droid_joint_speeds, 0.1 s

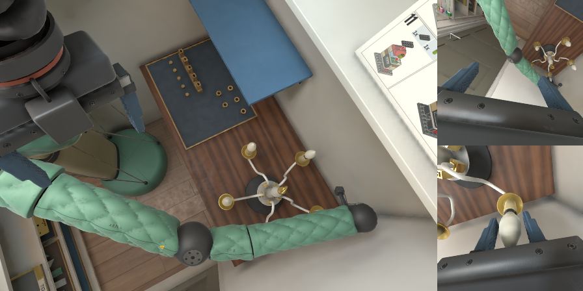R joints 66 31 -51 43 57 -92 80, 1030 -485 267, -1 1 -100, 97 25 -1, 46. L joints 124 2 -71 91 126 -89 43, 464 -316 932, -6 -28 -96, 83 51 -20, 110. Torso joints 916. Base. Camera 601 -399 1215, 5 24 -97, 99 -11 2

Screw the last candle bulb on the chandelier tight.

[0.06, -0.01, -0.15, -0.09, 0.13, 0.03, -2.11, 0.58, 0.00, 0.00, 0.00, 0.00, 0.00, 0.00, 0.00, 0.00, 0.000, 0.000, 0.000, 0.00]
